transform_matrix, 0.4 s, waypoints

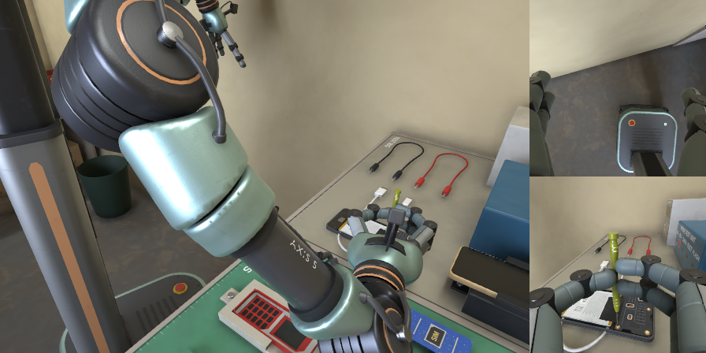R 326 -489 82, 85 53 -1, 53 -85 1, 0, tips 0 -10 130, 12 6 131, -12 6 131. L 440 241 161, 37 0 -93, 0 -100 0, 126, tips 0 75 145, 12 -74 147, -12 -74 147. Base. Camera -75 -741 398, 47 72 -51, 84 -55 0
right matrix: 0.000 0.531 0.848 0.326 0.014 -0.848 0.530 -0.489 1.000 0.012 -0.007 0.082; gripper: 0.000; thumb: 0.000 -0.010 0.130; index: 0.012 0.006 0.131; middle: -0.012 0.006 0.131
left matrix: 0.928 0.000 0.371 0.440 -0.001 -1.000 0.004 0.241 0.371 -0.004 -0.928 0.161; gripper: 0.126; thumb: 0.000 0.075 0.145; index: 0.012 -0.074 0.147; middle: -0.012 -0.074 0.147
base: 0.000 0.000 0.000

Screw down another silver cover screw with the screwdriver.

right matrix: 0.001 0.530 0.848 0.325 0.014 -0.848 0.530 -0.489 1.000 0.011 -0.008 0.078; thumb: 0.000 0.006 0.121; index: 0.012 -0.012 0.116; middle: -0.012 -0.012 0.114
left matrix: 0.928 0.000 0.371 0.440 -0.001 -1.000 0.003 0.241 0.371 -0.004 -0.928 0.161
